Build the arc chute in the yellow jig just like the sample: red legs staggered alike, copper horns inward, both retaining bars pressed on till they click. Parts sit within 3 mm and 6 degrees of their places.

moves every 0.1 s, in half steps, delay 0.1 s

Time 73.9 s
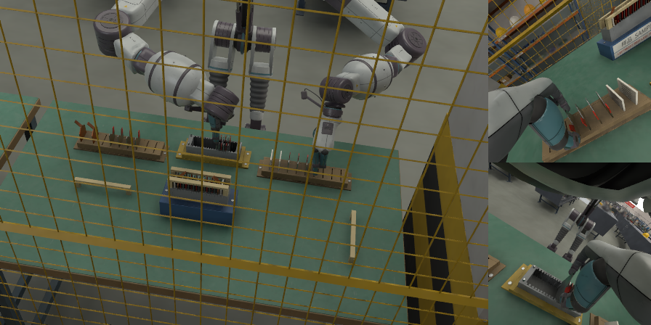C546 R496824603499600503516498599029t522524653i522591654m509556580e411757641 L579836581500600500515500599031t521478654i522406655m509446593e664791689

R502512501 Lt500501500i500502500
R500518500 Lt500498499i500505499m500500499
R500524500 Lt501496499i501508499m500501496
R500528500 Lt501494499i501507499
R500528500e504508501 Lt501492499i501507499m500500496
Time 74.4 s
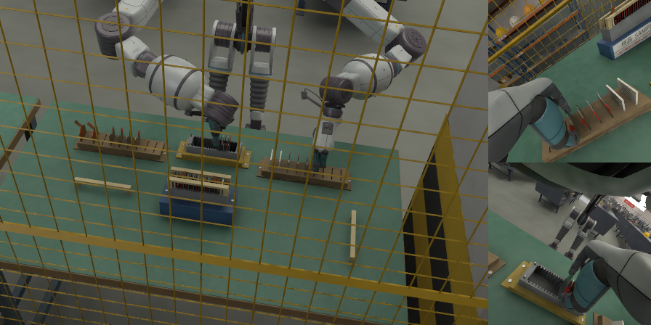C546 R496828603499600503516497599029t522524653i522591654m509556580e411760641 L579836581500600500515500599028t521477653i522410655m509446590e664791689

R500526500 Lm500500496
R500520500 Lm500500496
R499518502 Lt500493499i501507499m500500496
R500510500
R500504500 Lm500500496
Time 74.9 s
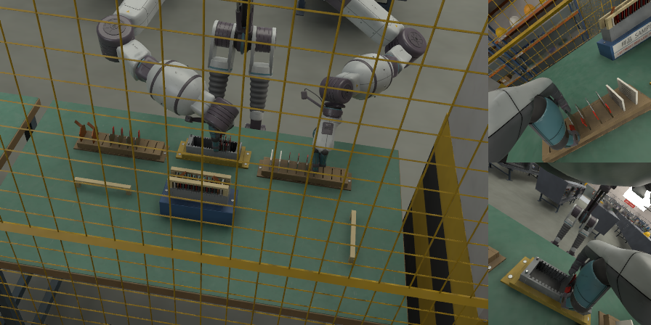C546 R496834603499600503516497599029t522524653i522591654m509556580e412763641 L579836581500600500515500599028t522477653i522410655m509446584e664791689

hold
hold
R500502500t500503500i500497500 L500492500m500498498
R500500500t500501500i500501500 L500480500
R500488500t500499500 L500464500
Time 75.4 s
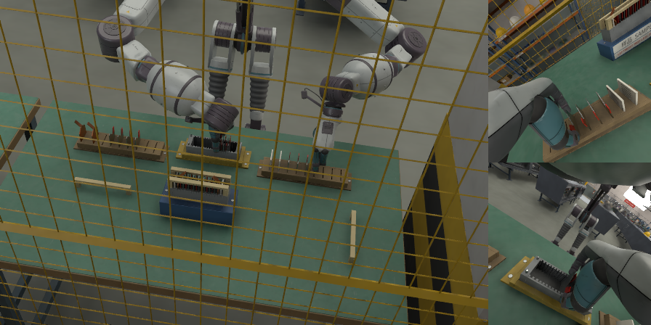C546 R496835603499600503516498599030t522524653i522591655m509556580e412763641 L579834581500600500515500599028t521477653i522410655m509445580e664791689

R500474500t500499500 L500454500
R497460501500502500500t500499500i500501500 L500446500
R496456500500506500500t500498500e487476499 L500442500
R487468501500516500500t500495500i500505500m500500501e475480507 L498444499
R478484502500528500500t500493500i500508500m500499506e460494518 L493450501
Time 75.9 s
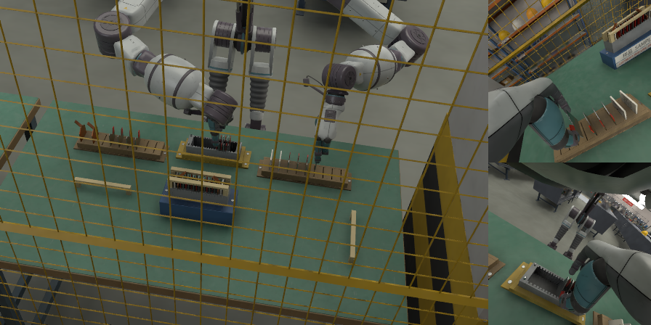C546 R496826603499600502519498598033t521522653i522593654m509556580e410759641 L579821581499600500515500599029t521477653i522410655m509444579e665787687

R465496501501544498500t500494500m500498509e439504534 L479462504
R454500503501558498500m500499509e422506548 L462476508
R443500503498570499500i499501500m500500507e405504565 L447488513
R436498502498580499500e392502580 L433494516
R429500504499590497500m500500503e384500596 L420500522
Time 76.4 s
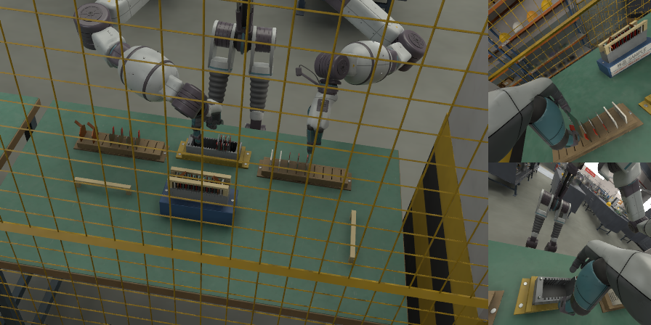C546 R484825604499600502565499576042t521515653i521601654m509554591e393759652 L570814583499600500514500599029t521477653i522410655m509444579e662788681

R423500504499598497500e382494612 L409498522
R417498503497604497500m500500501e385486624 L402498525
R418498506497606497500e396480629 L397500525
R424498506497598497500e416476617 L402500525
R431498505496588499500e435474603 L411500522
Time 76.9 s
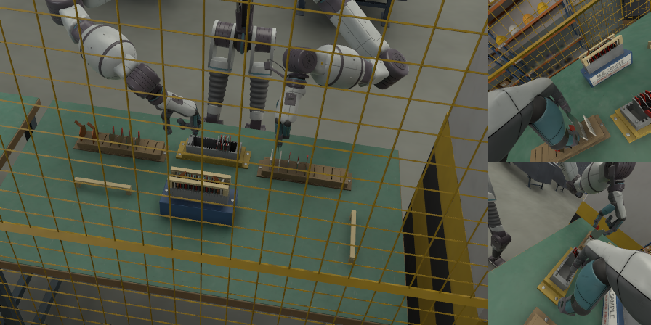C546 R464825605500600502600500494042t521515653i521601654m509554593e364756680 L544814590499600500514500599029t521477653i522410655m509444579e646800669

R436500502498582499500e450478588 L418502521502500501500
R444498501498578499500e458478578 L423500519
R445500504498574499500e467496571 L423500519
R445498504496574500500e476524570 L423498519
R442500505497576501500e481534563 L421500520
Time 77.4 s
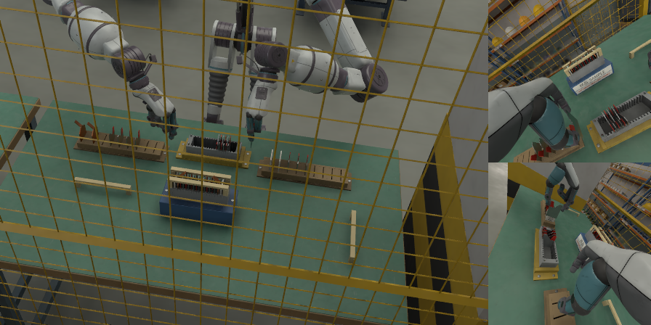C546 R448825606501600501570500428042t521515653i521601654m509554593e352751702 L523814595498600501514500599029t521477653i522410655m509444579e627809658

R441498502497576501500 L419500519
R442500500497576501500 L421502520
R444498499497574501500 L424498517
R452500502499564502500 L433500516499500502500e442506479
R461504501499550504500 L447502513
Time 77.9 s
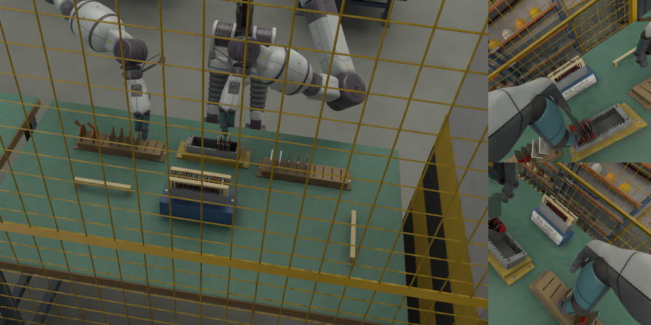C546 R432825606501600500508500400042t521515653i521601654m509554593e348756714 L501814600498600501514500599029t521477653i522410655m509444579e607814650

R476512501499534504500 L466506510
R487526501501522503500 L481514505
R494538500 L493526501
R496542499499504502500 L498534499
R500538500 L500532500t501493499
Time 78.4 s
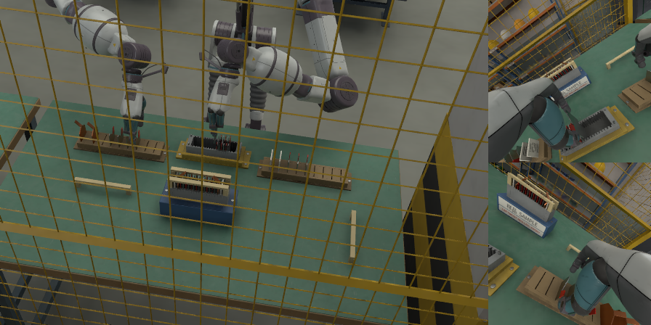C546 R427831607500600501485501401042t521515653i521601654m509554593e349760714 L495818602498600500514500599029t521477653i522410655m509444579e600815648

R502526501e502504494 L499522502
R500512500 L500510500
hold
hold
hold
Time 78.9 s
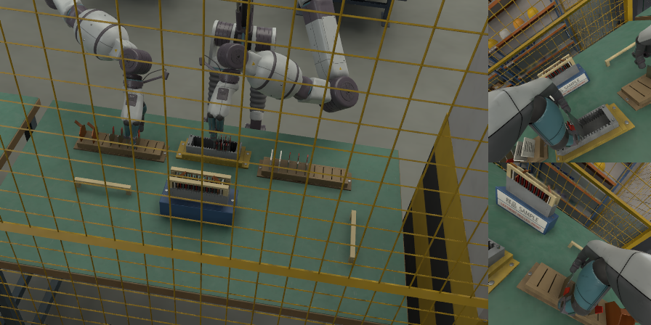C546 R427836607500600500484500401042t521515653i521601654m509554593e350761713 L495822602498600500514500599029t522477653i522410655m509444579e601818651

Rt500503500i500498500 L502504501
Rt500506500i500494500 L503506499
Rt500509500i501491500 L501508498
Rt500511500i501489500 L500508500
Rt500501500i500498500 L500510500
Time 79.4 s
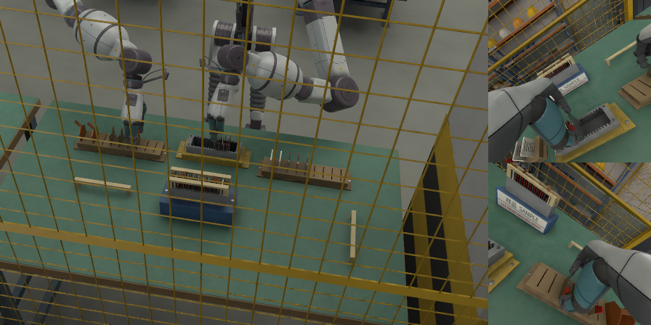C546 R427836607500600500484500401033t522521653i521594655m509554593e350761713 L495823602498600500514500599029t522477653i522410655m509444579e602818651

Rt500504500i500496500m500500497 L500514500
Ri501495499m500499496 L500518500
Rt501506499i501493499 L499522502
Rt501507499i501493499m500500496 L500526500
Rm500500496 L500530500e509504510
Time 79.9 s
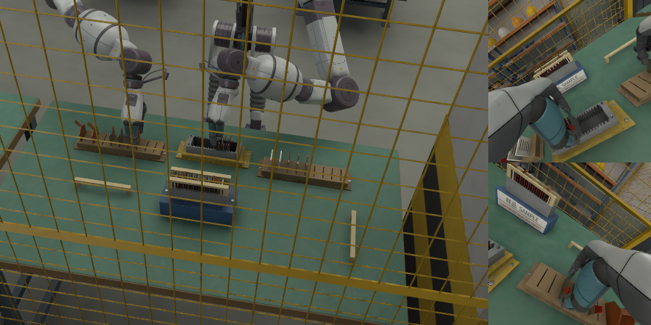C546 R427836607500600500484500401028t522523653i522591654m509553589e350761713 L495828602498600500514500599029t522477653i522410655m509444579e602819653

Rt500507499m500500496 L500528500
Rm500500496 L500522500
Rm500500496 L500516500
R500500500 L500510500
Rm500501497
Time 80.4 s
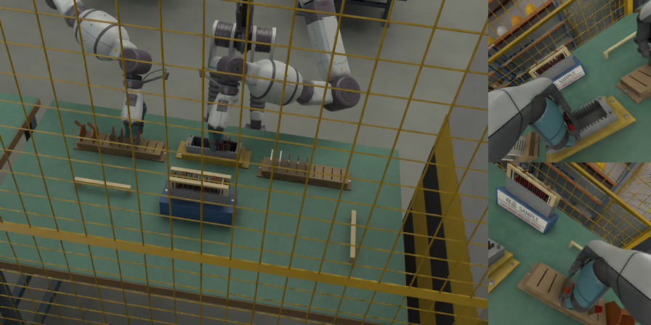C546 R427836607500600500484500401028t522524653i522591654m509554583e350761713 L495834602498600500514500599029t522477653i522410655m509444579e604821656

L500502500
hold
hold
R500492500 Lt500497500i500504500
R500480500 L500500500t500499500i500500501
R500464500 L500488500t500501500i500499500
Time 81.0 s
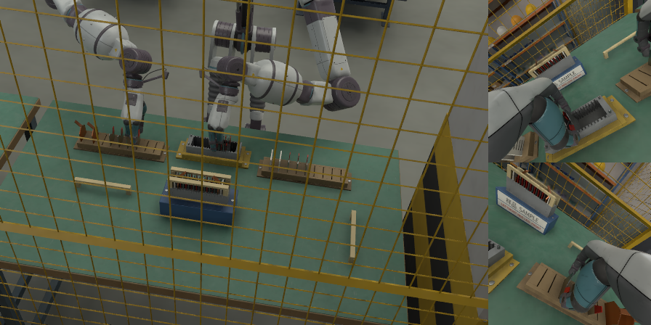C546 R427835607500600500484500401029t522524653i522591654m509555580e350761713 L495835602498600500514500599029t522477653i522410655m509444579e604821656

R500452500 L500474500
R500444500 L500462500t500501500i500499499
R500440500 L504458500t500501500
R502444501502498501500 L512470496t500505500i499495500m500500501
R504448500502494501500 L522484494t500508500i500491500m500501506
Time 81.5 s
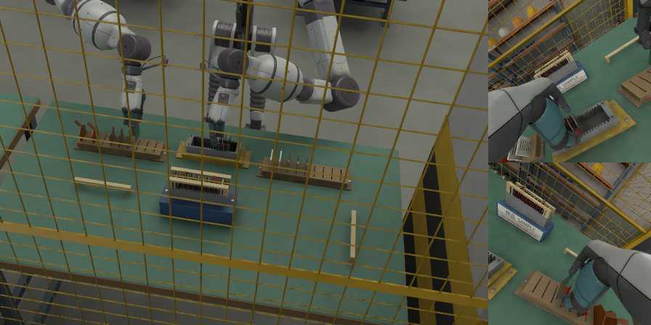C546 R427821607500600500484500401029t522524653i522591654m509555580e348757714 L495826602498600500514500599032t522479653i522408655m509444579e603819654

R514460497500482500500 L533496492i500492500m500502509e533486503
R522474498500470500500 L544498487t500503500i500495500m500501509
R533486498500456500500e497484501 L554500485m500500507
R542496497500442500500 L560502485
R550500499501430498500 L567500484m500500503
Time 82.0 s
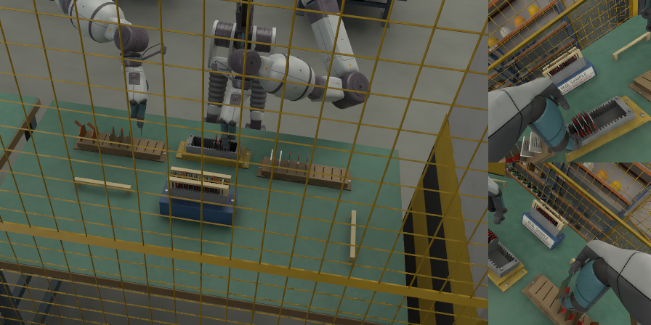C546 R433813606499600500512500401029t521524653i522591654m509555580e348753714 L506825599498600500514500599042t522485653i522399655m509446591e612816655

R555502496501422498500 L569500483501500498500
R558500495501420498500 L568500482
R557500497501420498500 L567502484
R557500497501418496500e521506442 L568500482
R558500495501418496500e530510430 L568500482e559470524
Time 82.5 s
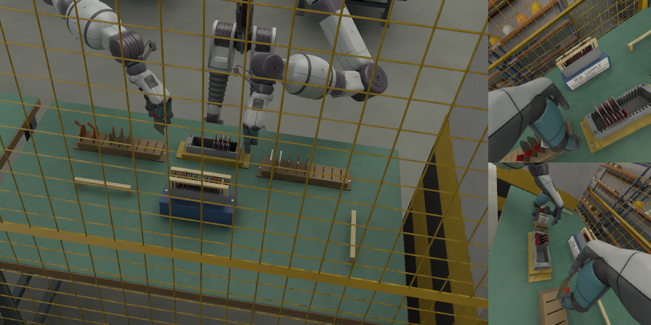C546 R448813606499600499575500434029t521524653i522591654m509555580e350753707 L525825595499600500514500599042t522485653i522399655m509446593e628811662

R560502496503416499500e541528420 L565502483
R567500495503408499500e559538403 L572498482
R577506496503398499500e577538384 L579502480
R581502496503392499500e592528373 L583498477
R579502495504392501500e604518371 L582502479500500500500
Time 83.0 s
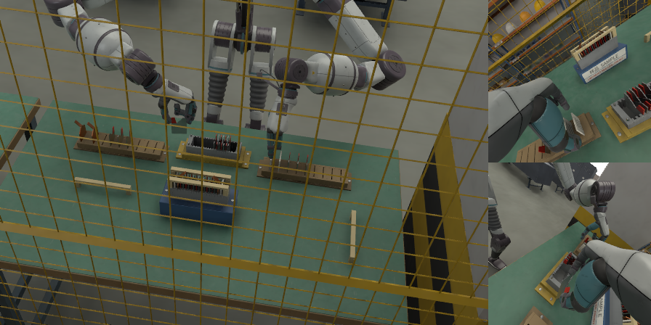C546 R466813605501600499599499514029t521524653i522591654m509555580e363760684 L544825589499600500514500599042t522485653i522399655m509446593e644803670

R575500496504398501500e611510379 L577502481
R571498496503404503500e613502390 L571500483
R564500498503414503500e609496406 L564498485498500499500
R558502500503422503500e600494422 L557500486
R548498498501434503500e586484437 L546498488500500500500
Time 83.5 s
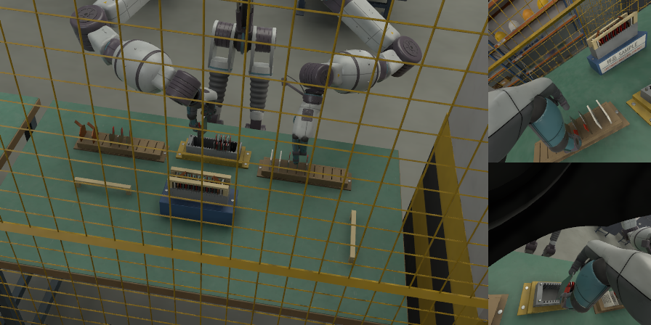C546 R484814604502600502552498585029t521524653i522591654m509555580e390762655 L564825584500600500515500599042t522485653i522399655m509446593e658793678

R541502499501446503500e568466448 L538502492
R529506499501462503500e547460463 L527508492
R515510500501476503500e531470478 L517518496
R506524500499488502500e517492490 L507532499
R500532500 L500538500
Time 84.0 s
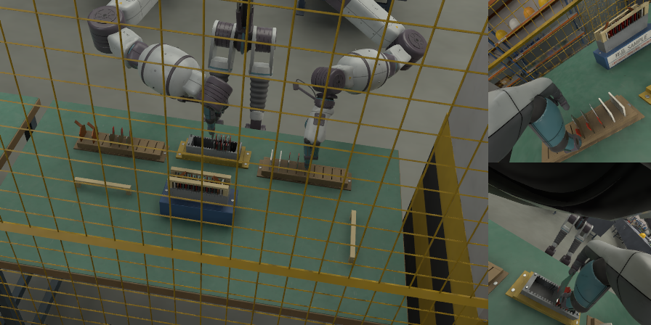C546 R492815604500600503516497599029t521524653i522591654m509555580e406756643 L572828582500600500515500599042t522485653i522399655m509446593e663789683

R500534500 L499538502
R500524500 L500528500
R500514500 L501516498
L500506500
hold
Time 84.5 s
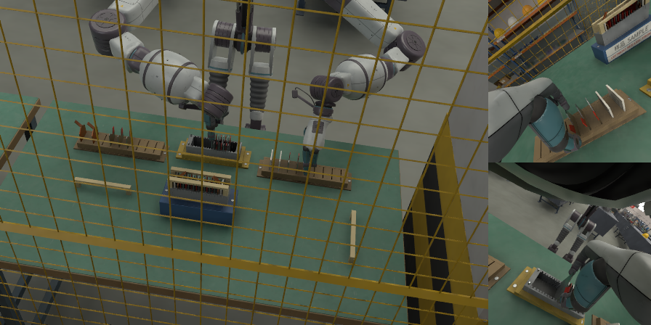C546 R492822604500600502516498599029t521524653i522591654m509555580e407758643 L572836582500600500515500599042t522485653i522399655m509446593e662791685

hold
R502504501 Lt500499500i500501500
R501506503 Lt500495500i500504500
R501508503 Lt500492500i500508500
R500508500 Lt500490500i501510500
R500512500 Lt499495500i500506500
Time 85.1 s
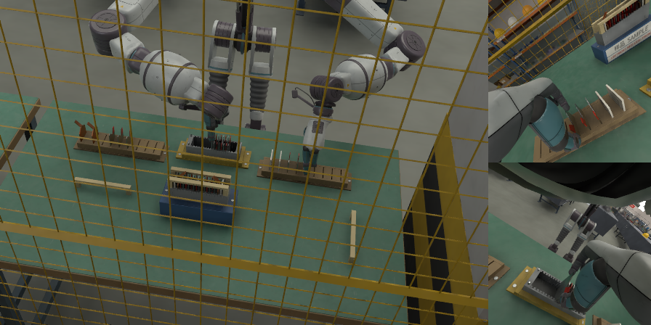C546 R492823604500600502516498599029t521524653i522591654m509555580e407759643 L572836582500600500515500599036t522481653i522403655m509446593e662791685

R500512500 Lt500497499i500504499m500500499
R500518500 Lt500495499i500506499m500500496
R500522500
R500528500t501506499m500501499e504506500 Lt501494499m500500496
R500528500 Lt501493499i501506499m500500496
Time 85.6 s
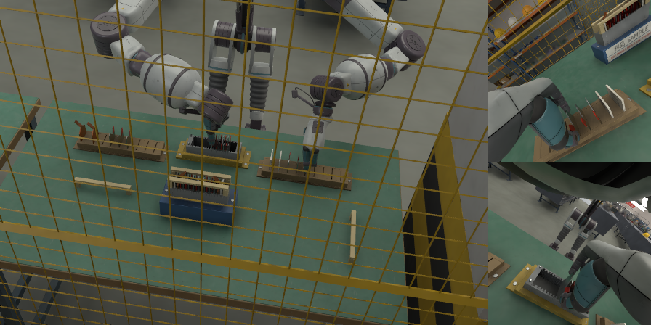C546 R492827604500600502516498599029t521524653i522591654m509555580e408762643 L572836582500600500515500599028t521477653i522409654m509446589e662791685

R500526500 Lm500500496
R499524502 Lm500500496
R500516500
R500510500 Lm500500496
hold
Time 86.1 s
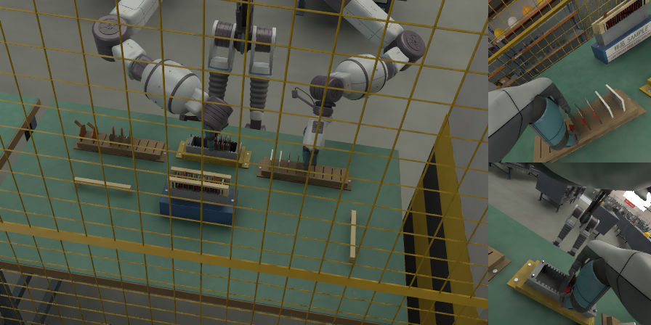C546 R492834604500600502516498599029t522524653i522591654m509556580e409764644 L572836582500600500515500599028t522476653i522409654m509446584e662791685

hold
Rt501505500i500496500 L500492500m500499498
R500500500t500502500i500499500 L500480500
R500488500t500499500i500501500 L500464500
R500474500 L500454500
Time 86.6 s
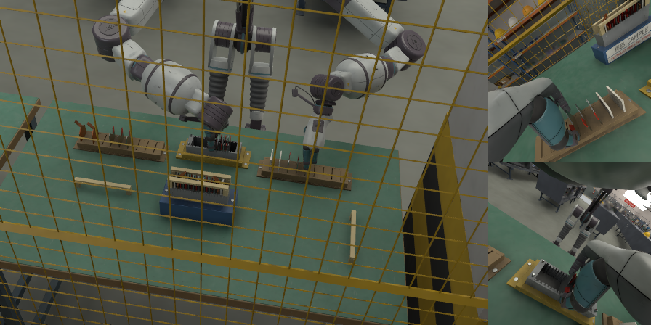C546 R492834604500600502516498599030t522524653i522591655m509556580e409764644 L572834582500600500515500599028t522476653i522409654m509445580e662791685

R497460501500502500500t500499500i500501500 L500444500
R496458500500506500500t500499500e487476499 L499442502
R487470501500516500500t500497500i500503500m500500501 L497444501
R476486501500530500500t500493500i500507500m500499506 L493450501
R461496501500546500500t500493500i500508500m500500507 L480462503
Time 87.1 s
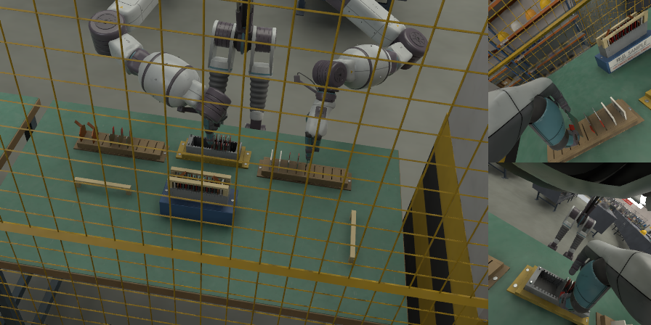C546 R491826604499600502522498598033t522522653i522593655m509556580e405760644 L571820583500600500515500599028t522476653i522409654m509445580e663787681

R450500501501558498500m500500507e423502551 L462476508
R440502504501570498500m500500507e406502568 L447490513
R432498503499582497500m500499506e395500585 L435496517
R425500504498592499500e387500603 L423500521
R421498505498598499500m500500502e388492617 L414498521
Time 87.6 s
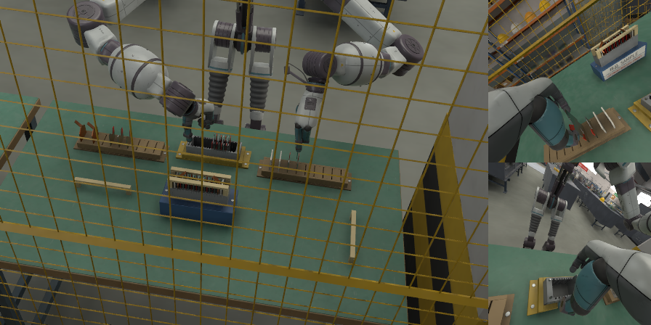C546 R478825605500600502571499570043t522515653i522601655m509555591e384761659 L561814585499600500514500599028t522476653i522409654m509445580e657791675

R415500507499602497500e391486626 L406500525
R413500506497604497500e399478632 L403500526
R418500506497600497500e418476624 L406500525
R425496504496594499500e435472612 L411498522
R431500505498586499500e450474596 L417500523
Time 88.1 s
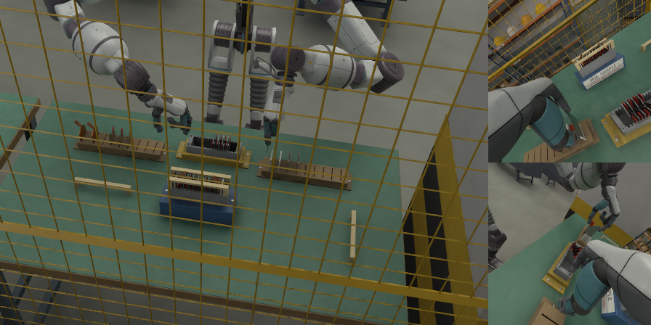C546 R456825606500600501599500484043t522515653i522601655m509555593e358756690 L536814592499600500514500599028t522476653i522409654m509445580e639802662

R438500505496580499500 L421500520
R440500504496578499500e470500579 L422500518
R438500503498578499500e479526573 L421502520
R436500504497580501500e486540566 L420500522
R436500504497580501500e490528552 L421500520e427514468
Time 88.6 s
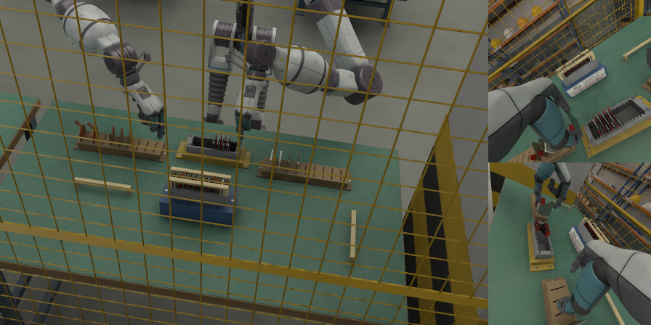C546 R439825607501600501561500420043t522515653i522601655m509555593e349754712 L514814597499600500514500599028t522476653i522409654m509445580e619808652

R438500503499578502500 L423500519e428512471
R444498501499570502500 L431498517e434508476
R454500501499558504500 L442500515e444508484
R465508501499544504500 L457502511499500502500e461508491
R478518500499528502500 L474510507e477508497
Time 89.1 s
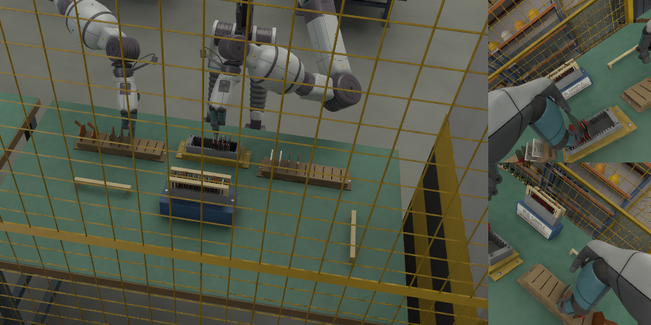C546 R423825608501600501499501400043t522515653i522601655m509555593e347758721 L495814602500600500514500599028t522476653i522409654m509445580e600811645

R489532500499516502500 L486520503e492510503
R496540499 L496530500e502510512
R500542500 L500534500e509512515
R500534500 L500528500e508510512
R499522502 L500518500e505506509
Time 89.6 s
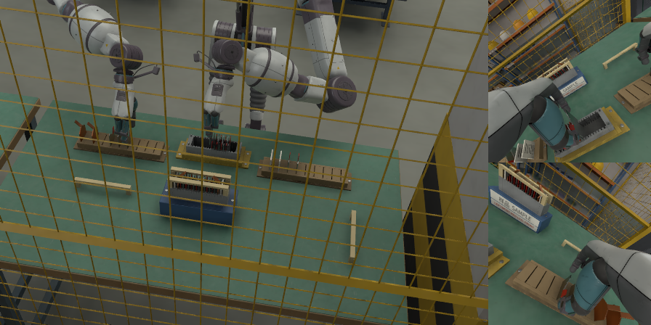C546 R420833608500600500484500401043t522515653i522601655m509555593e348761720 L491820603499600500514500599028t522476653i522409654m509445580e598814646

L500508500
R500500500
hold
hold
hold
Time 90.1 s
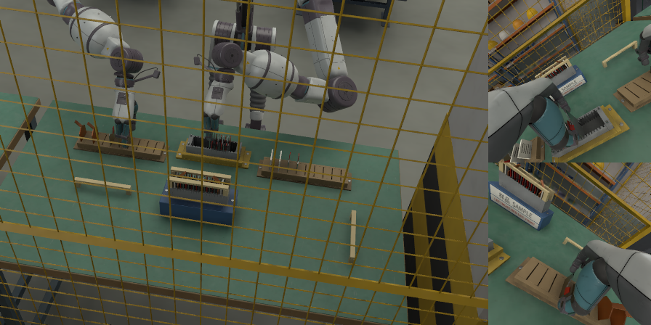C546 R420836608500600500484500401043t522515653i522601655m509555593e348762720 L491822603499600500514500599028t522476653i522409654m509445580e599815648

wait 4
R497500501
R497498501500502500500
hold
hold
hold
Rt500504500i500497500 L500502500
Rt500508500i500493500 L500506500
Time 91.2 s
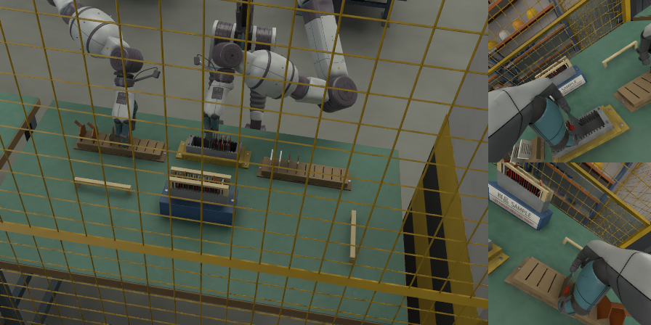C546 R420836608500600500483500401043t522515653i522601655m509555593e348762720 L491822603499600500514500599028t522476653i522409654m509445580e599815648

Rt500511500i500490500 L500508500500498500500
Rt500511500i501489500 L500508500
Rt500502500i500497500 L500510500
Rt500504499i500495499m500500496 L500514500
L500518500
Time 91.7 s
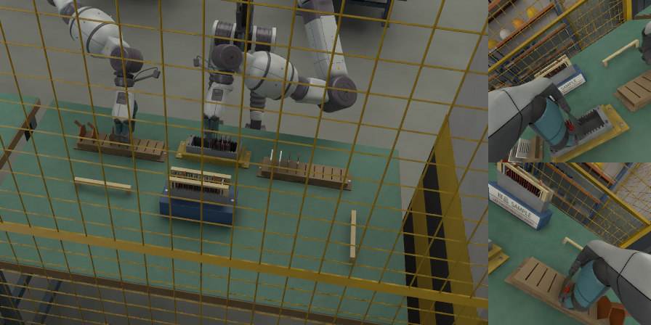C546 R420836608500600500483500401029t522524653i522592655m509555593e348762720 L491824603499600500513500599028t522476653i522409654m509445580e599816648

Rt500507499i500494499m500500496 L500522500
Ri501494499m500500496 L500528500
Rm500500496 L500530500
Rm500500496 L502526501
R500500500m500500496 L500522500
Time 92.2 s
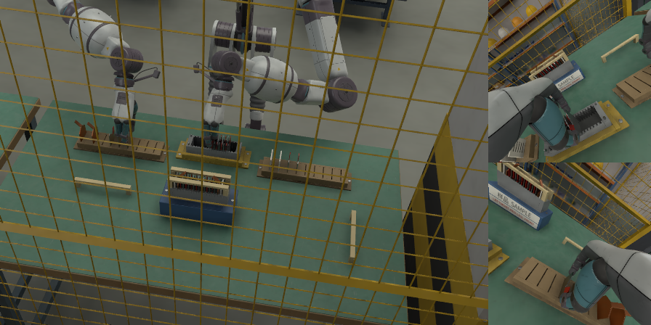C546 R420836608500600500483500401029t521524653i522591654m509555586e348762720 L491831603499600500513500599028t522476653i522409654m509445580e600818651

L500518500
Rm500500496 L500510500e506498500
L500504500
hold
hold
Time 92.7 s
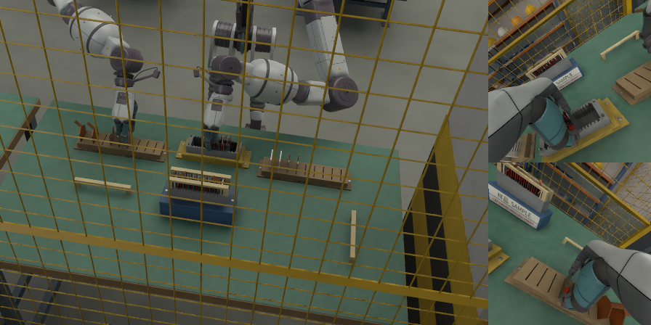C546 R420836608500600500483500401029t521524653i522591654m509555580e348762720 L491834603499600500513500599028t522476653i522409654m509445580e602819652

hold
Rt500503500i500497500
Rt500499500i500499500
Ri500501500
Rt500499500
Rt500499500i500501500
Ri500501500
Rt500495500i500505500m500500501
Rt500493500i500508500m500499506
Rm500500507
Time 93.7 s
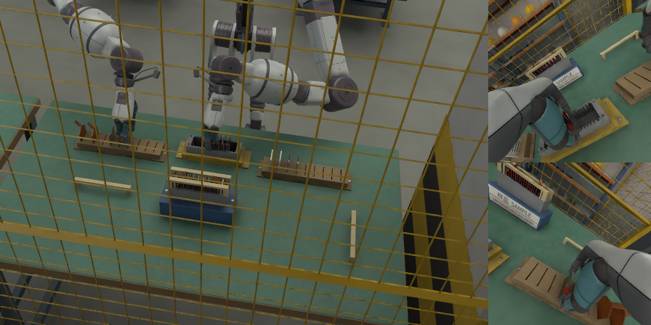C546 R420836608500600500483500401035t521520653i522596654m509555580e348762720 L491835603499600500513500599028t522476653i522409654m509445580e602819652

Rt500496500m500500508
Rm500500507
hold
Rm500500503
R503500499m500500502
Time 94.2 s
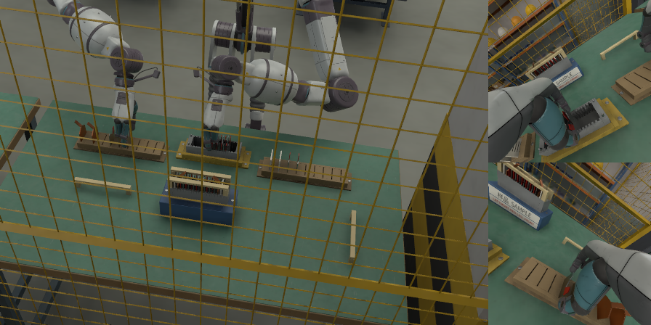C546 R420836608500600500483500401042t521515653i522601654m509554591e348762720 L491835603499600500513500599028t522476653i522409654m509445580e602819652

R503500499500498500500
hold
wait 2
Rt500504500i500496500
Rt500507500i500493500
Rt500510500i500490500
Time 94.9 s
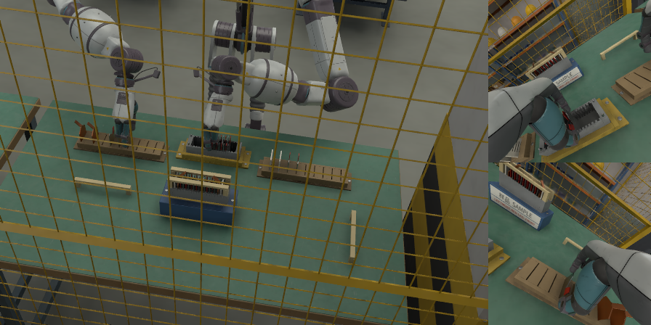C546 R420836608500600500484500401040t521516653i522599654m509554593e348762720 L491835603499600500513500599028t522476653i522409654m509445580e602819652

Rt500511500i501490500
Rt500502500i500497500m500500499
Rt500504499i500495499m500500496
hold
Rt501507499i501494499m500500496
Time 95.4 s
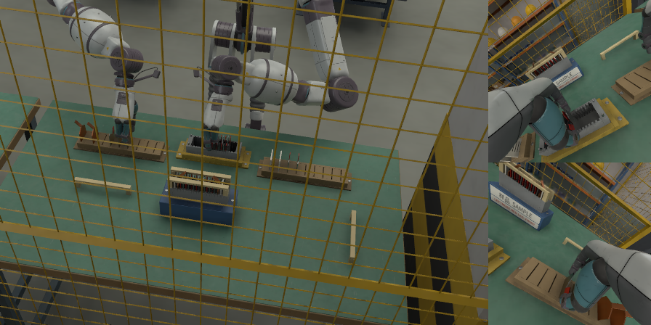C546 R420836608500600500484500401029t521523653i522591654m509554590e348762720 L491835603499600500513500599028t522476653i522409654m509445580e602819652

Rm500500496
Rm500500496
Rm500500496
Rm500500496
hold
